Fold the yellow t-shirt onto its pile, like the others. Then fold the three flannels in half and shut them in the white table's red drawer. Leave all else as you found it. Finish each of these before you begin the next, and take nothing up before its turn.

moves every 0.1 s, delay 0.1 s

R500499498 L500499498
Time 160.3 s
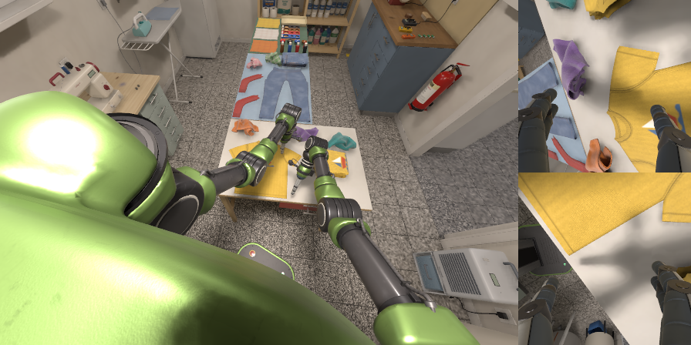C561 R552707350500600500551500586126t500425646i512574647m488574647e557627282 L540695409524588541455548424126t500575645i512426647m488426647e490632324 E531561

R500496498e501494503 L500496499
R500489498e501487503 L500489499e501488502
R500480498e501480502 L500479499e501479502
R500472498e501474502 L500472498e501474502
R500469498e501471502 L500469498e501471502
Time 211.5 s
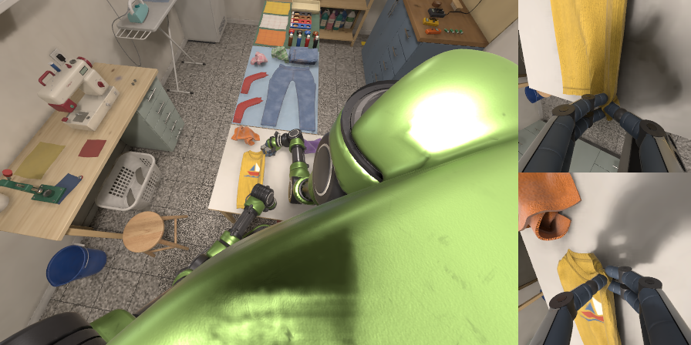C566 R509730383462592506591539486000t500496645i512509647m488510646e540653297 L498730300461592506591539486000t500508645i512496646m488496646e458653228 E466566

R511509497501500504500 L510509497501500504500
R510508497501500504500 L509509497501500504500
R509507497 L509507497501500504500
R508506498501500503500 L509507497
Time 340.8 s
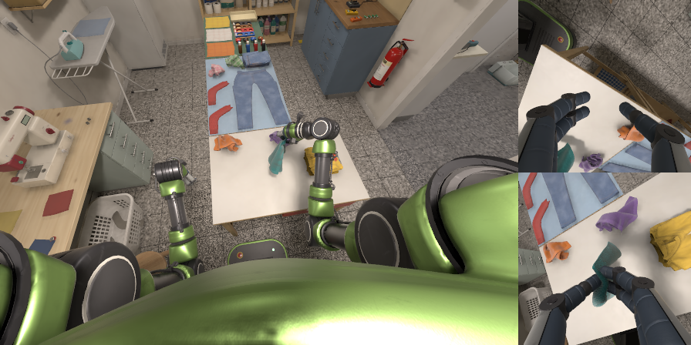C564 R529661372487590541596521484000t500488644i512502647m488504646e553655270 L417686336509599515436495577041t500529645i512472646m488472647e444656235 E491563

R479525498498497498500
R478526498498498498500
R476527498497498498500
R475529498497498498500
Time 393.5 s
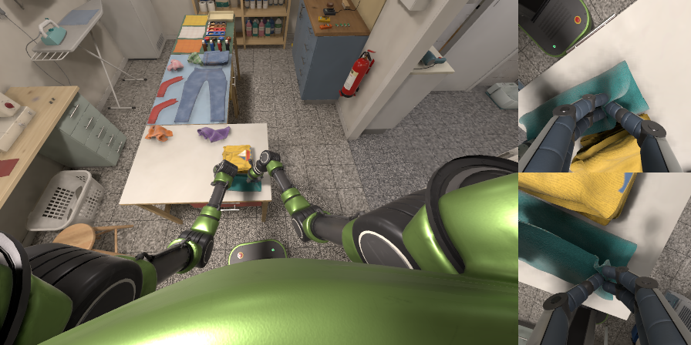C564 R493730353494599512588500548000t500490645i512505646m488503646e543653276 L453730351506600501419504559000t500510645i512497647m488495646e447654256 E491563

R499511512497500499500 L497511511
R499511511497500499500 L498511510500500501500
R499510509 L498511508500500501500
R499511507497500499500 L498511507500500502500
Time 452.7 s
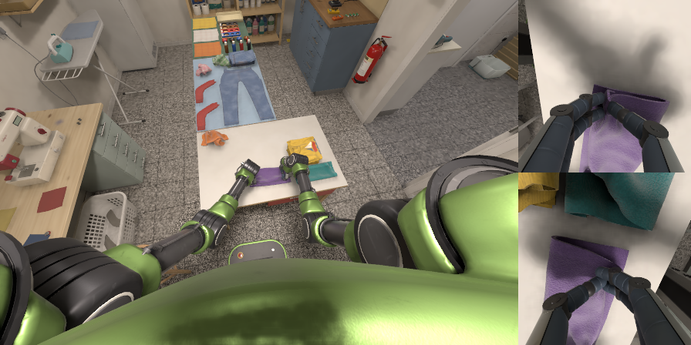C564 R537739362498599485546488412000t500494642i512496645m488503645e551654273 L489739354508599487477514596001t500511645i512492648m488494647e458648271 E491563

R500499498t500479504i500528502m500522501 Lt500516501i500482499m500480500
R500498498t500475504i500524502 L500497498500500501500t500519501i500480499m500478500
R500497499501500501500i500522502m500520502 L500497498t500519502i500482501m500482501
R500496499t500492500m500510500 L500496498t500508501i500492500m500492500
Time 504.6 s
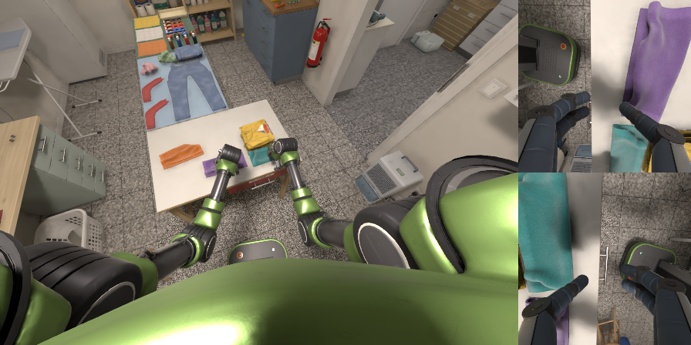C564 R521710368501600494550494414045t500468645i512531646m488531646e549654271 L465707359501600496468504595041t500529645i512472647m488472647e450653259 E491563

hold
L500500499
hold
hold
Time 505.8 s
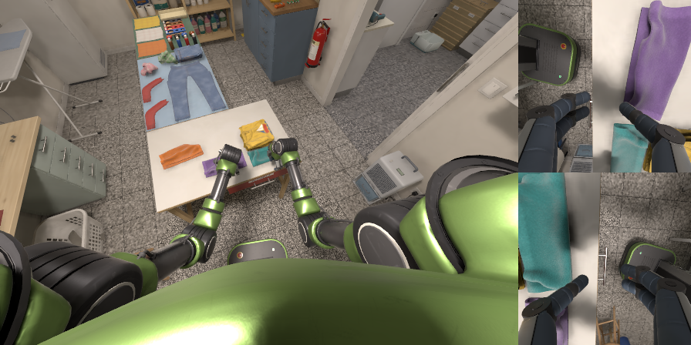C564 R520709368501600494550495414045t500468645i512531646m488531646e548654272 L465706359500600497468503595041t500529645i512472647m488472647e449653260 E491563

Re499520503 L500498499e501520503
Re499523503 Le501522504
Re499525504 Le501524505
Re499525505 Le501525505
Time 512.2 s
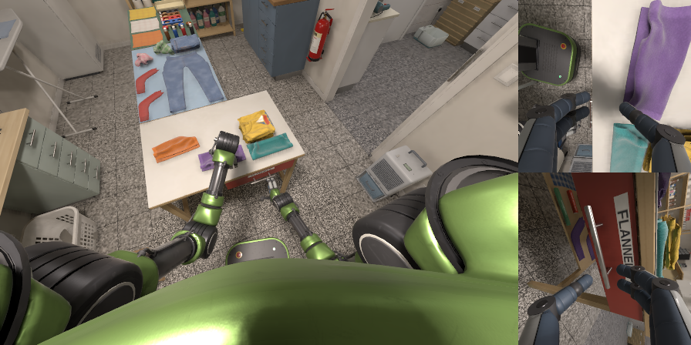C563 R514733347475545586493411545033t500474645i512525647m488525647e560655237 L465687359500600497468503595041t500529645i512472647m488472647e450652263 E491563

R492507493501489495500
R495504495501492496500
R497502497
hold
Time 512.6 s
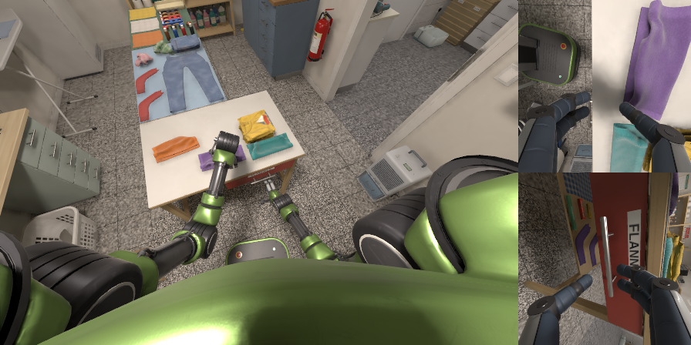C563 R512735346468545583484411542033t500474645i512525647m488525647e560655237 L465687359500600497468503595041t500529645i512472647m488472647e450652263 E491563

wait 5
R500500500
hold
hold
hold
hold
R498500501
R496500503
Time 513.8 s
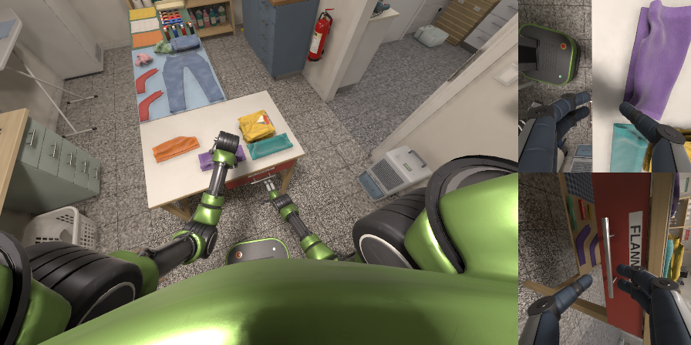C563 R512736346467545583483411542033t500474645i512525647m488525647e560655238 L465687359500600497468503595041t500529645i512472647m488472647e450652263 E491563

R495500504
R495500505
R495501505
R495501505
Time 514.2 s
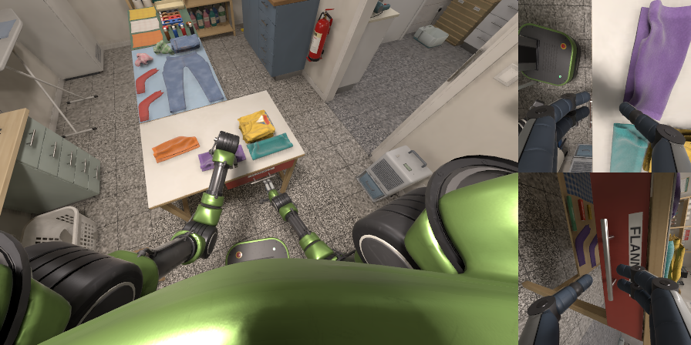C563 R510736347468545583483411542033t500474645i512525647m488525647e559655239 L465687359500600497468503595041t500529645i512472647m488472647e450652263 E491563

R495501505
R495501505
R495501505
R495501505
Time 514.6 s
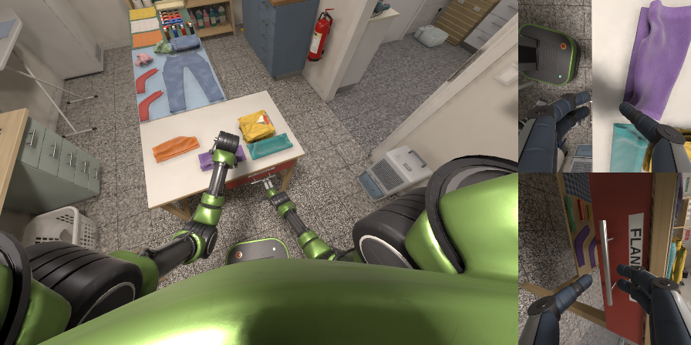C563 R509737349468545583483411542033t500474645i512525647m488525647e558655241 L465687359500600497468503595041t500529645i512472647m488472647e450652263 E491563

R495501506
R496501506
R496502506
R497502506
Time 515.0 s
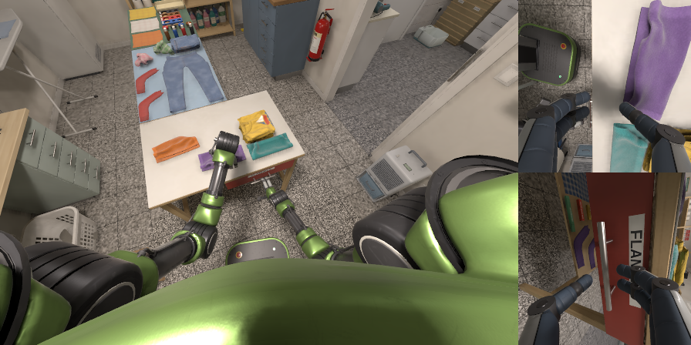C564 R507737351468545583483411542033t500474645i512525647m488525647e557656244 L465687359500600497468503595041t500529645i512472647m488472647e450652263 E491563

R497502506
R497502506
R497502505
R497502505
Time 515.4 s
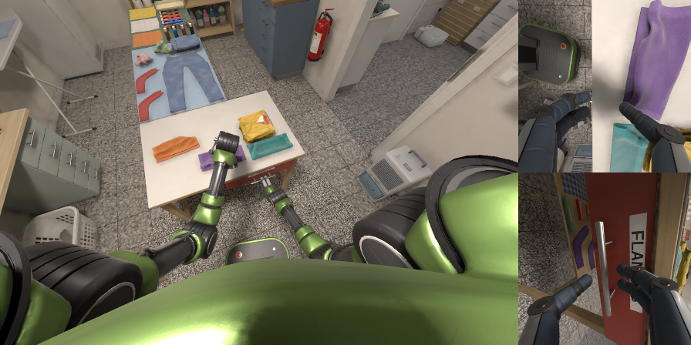C564 R506738353467545583483411542033t500474645i512525647m488525647e556656246 L465687359500600497468503595041t500529645i512472647m488472647e450652263 E491563

R497502506
R497502506
R497503506
R498503505
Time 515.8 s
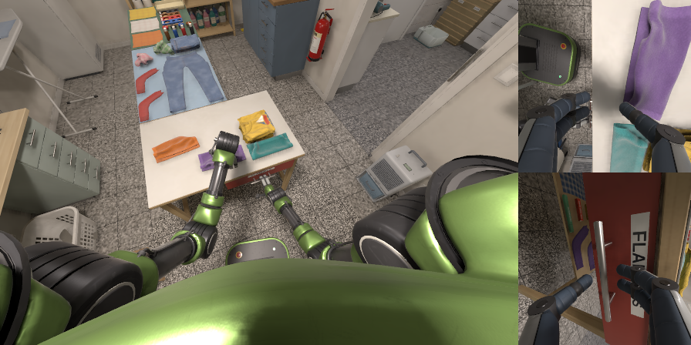C564 R505739355467545583483411542033t500474645i512525647m488525647e554656249 L465687359500600497468503595041t500529645i512472647m488472647e450652263 E491563

R498503506
R498503505
R497503505
R497503505
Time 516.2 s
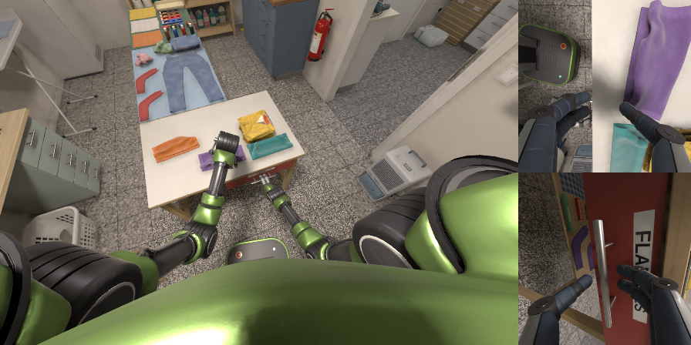C564 R505740357467545583483411542033t500474645i512525647m488525647e553656251 L465687359500600497468503595041t500529645i512472647m488472647e450652263 E491563

R498503505
hold
hold
R499499501500500501500i500501500
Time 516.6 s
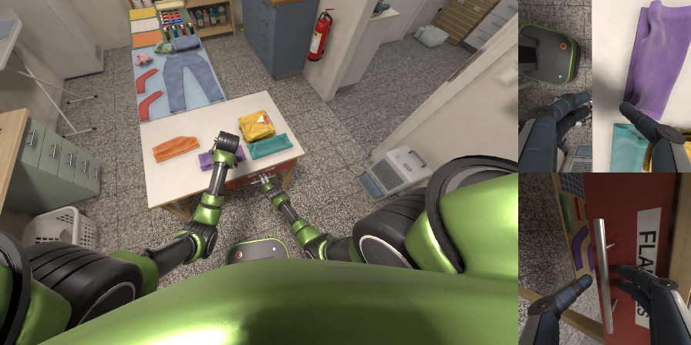C563 R504741358467545583483411542033t500474645i512524646m488524647e552656253 L465687359500600497468503595041t500529645i512472647m488472647e450652263 E491563

hold
hold
Rm500502500
Rt500504500i500496500m500496500
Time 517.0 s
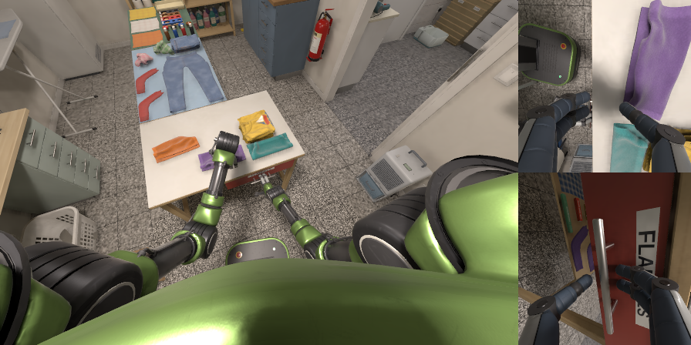C563 R504741359467545583484411542032t500474645i512524646m488524646e552656253 L465687359500600497468503595041t500529645i512472647m488472647e450652263 E491563

hold
Rt500504500
Rt500504500i500496500m500496500
Rt500504500i500496500m500496500
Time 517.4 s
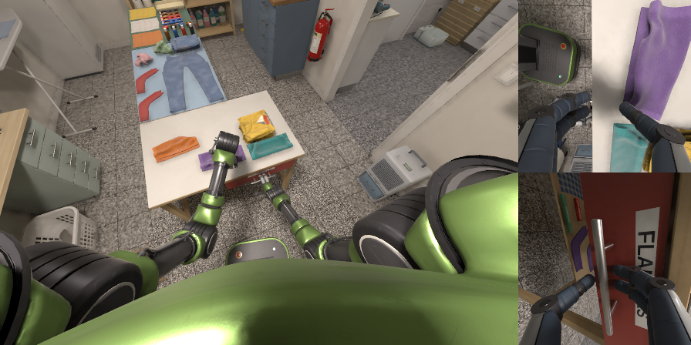C564 R504741359467545583484411542025t500478645i512520646m488520646e552656253 L465687359500600497468503595041t500529645i512472647m488472647e450652263 E491563

R500500499t500504500m500496500
Rt500504500i500496500m500496500
Rt500504500i500496500m500496500
Rt500504500m500496500
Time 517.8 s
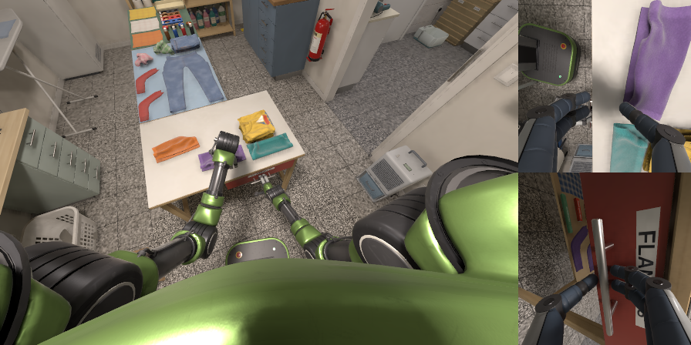C564 R504741359467545583484411542016t500483645i512516646m488516646e552656253 L465687359500600497468503595041t500529645i512472647m488472647e450652263 E491563

Rt500504500i500496500m500496500
Rt500504500i500496500m500496500
Rt500504500m500496500
Rt500504500i500496500m500496500
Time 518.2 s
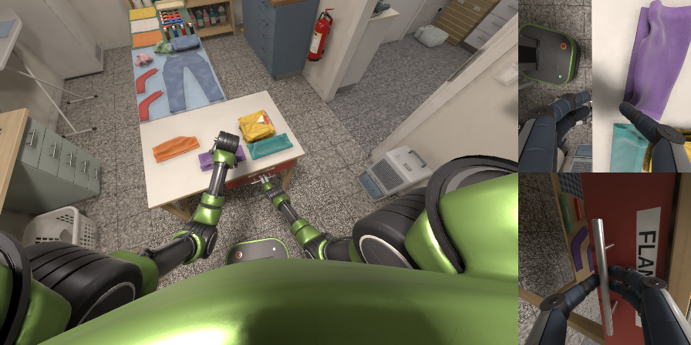C564 R504741359467545583484411542007t500488645i512512646m488511646e552656253 L465687359500600497468503595041t500529645i512472647m488472647e450652263 E491563

Rt500504500i500496500m500496500
Rt500504500m500496500
Rt500504500i500496500m500496500
Rt500501500i500501500m500501500
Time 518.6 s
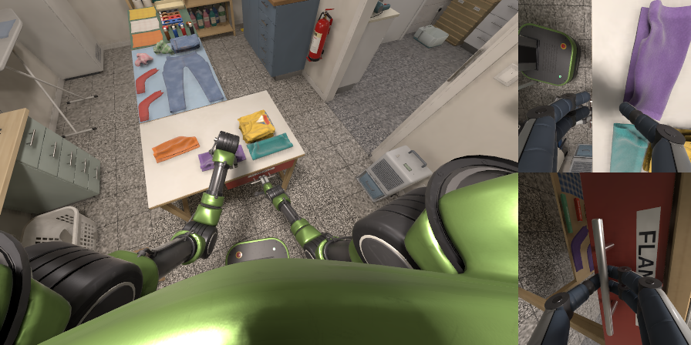C564 R504741359467545583484411542000t500492645i512508646m488507646e552656253 L465687359500600497468503595041t500529645i512472647m488472647e450652263 E491563

Rt500506497i500495498m500495498
Rt500515492i500489495m500489495
Rt500523486i500482491m500482491
Rt500523485i500483491m500483490
Rt500522486m500484491
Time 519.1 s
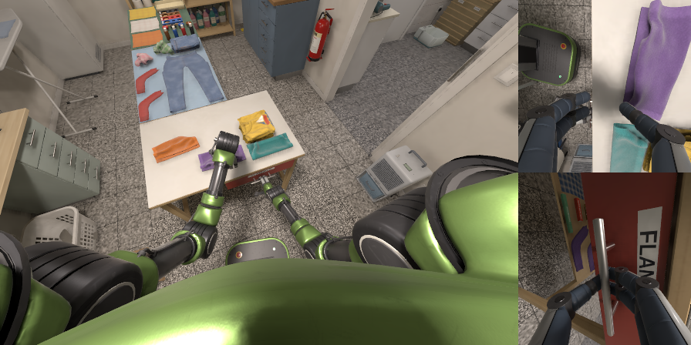C564 R504742359467545583484411542000t500496644i512503644m488503645e552656253 L465687359500600497468503595041t500529645i512472647m488472647e450652263 E491563

Rt500521487
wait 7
R501497497
R502497494
R504497491500500499500
R505497487499500499500
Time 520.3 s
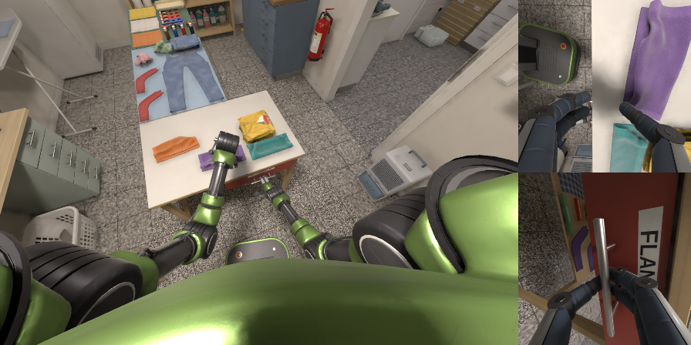C564 R504742358467545583484411542000t500497643i512502644m488502644e552656253 L465687359500600497468503595041t500529645i512472647m488472647e450652262 E491563

R506497484
R507497481
R508497479499500500500 L500499497
R508497479
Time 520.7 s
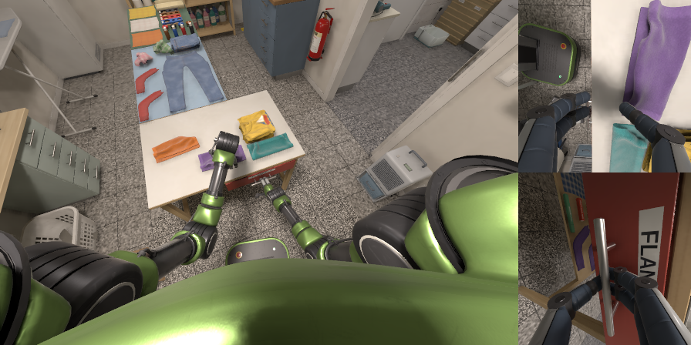C564 R505742355467546582483411543000t500497643i512502644m488502644e554656250 L465687358500600497468503595041t500529645i512472647m488472647e450652262 E491563

R507497480499500499500
R508497480499500499500
R508497479
R508497477498500499500
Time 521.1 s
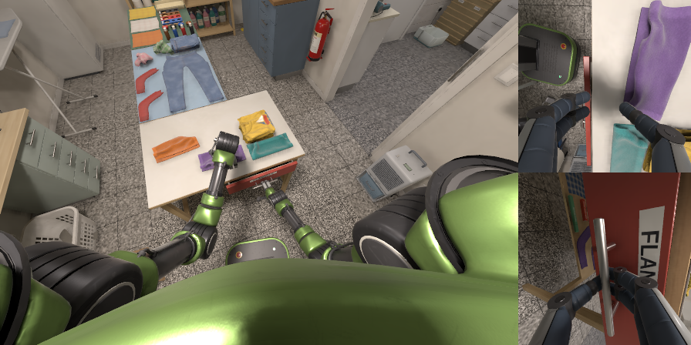C564 R507742350468547582483412544000t500497643i512502644m488502644e556656246 L465687359500600497468503595041t500529645i512472647m488472647e450652262 E491563

R509497476
R509497475
R509497475499500500500
R509497475498500499500
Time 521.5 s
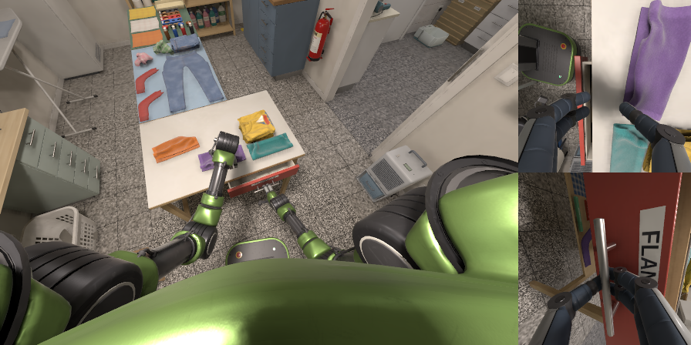C564 R509742344468549581482413546000t500497643i512502644m488502644e558655241 L465687359500600497468503595041t500529645i512472647m488472647e450652262 E491563

R510497475
R510497474498500499500
R510497474
R510497474498500499500
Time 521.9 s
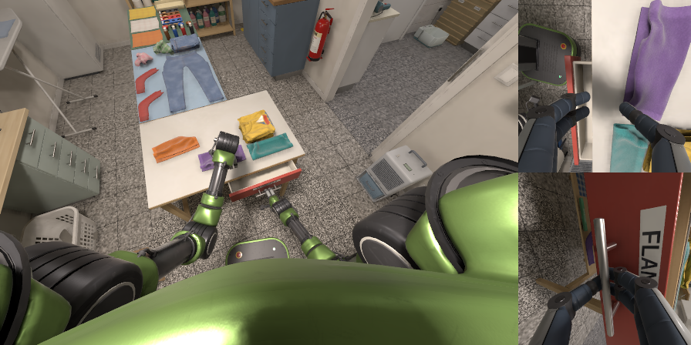C564 R512742338468551580481414547000t500497643i512502644m488502644e561654235 L465687359500600497468503595041t500529645i512472647m488472647e450652262 E491563

R510497474
R509497474
R509497474498500500500
R509497474
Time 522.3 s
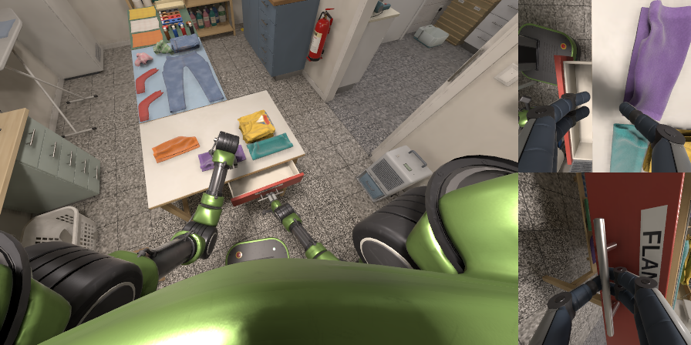C564 R515742331469552579481415549000t500497643i512502644m488502644e565653230 L465687359500600497468503595041t500529645i512472647m488472647e450652262 E491563

R509497474498500499500
R509497475
R509497476499500499500
R508497477499500499500
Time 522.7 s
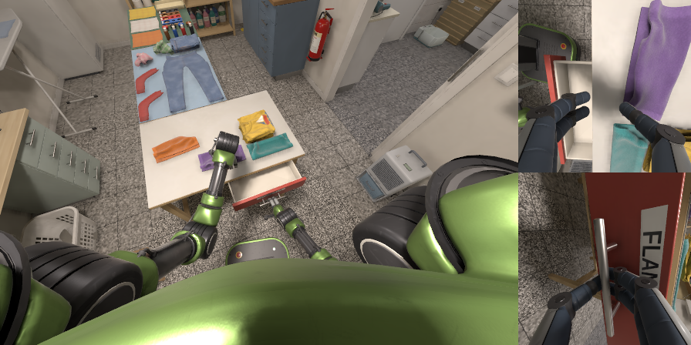C564 R517742324469554578480416550000t500497643i512502644m488502644e568651226 L465687359500600497468503595041t500529645i512472647m488472647e450652262 E491563

R508497477
R508497478498500499500
R507497479
R507497480
